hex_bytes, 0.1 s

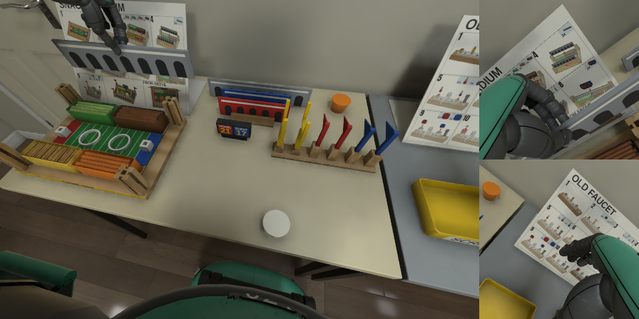R 478 177 162, 0 100 0, 20 0 98, 96, tips 15 -12 123, 21 106 124, 4 106 125, -13 107 122, -28 104 102. L -287 219 465, 1 100 -2, -22 -1 -98, 1, tips 15 -39 125, 21 -56 124, 4 -55 122, -10 -40 66, -21 -39 59. Base. Head 13 48. Camera 461, -3 83 56, 100 3 0

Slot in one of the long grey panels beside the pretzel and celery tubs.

8008008008008008000008008008008008008008008008008008008008008008006D07FB829800800800FFF800800800800800800800800800800800800800800800800800800800800
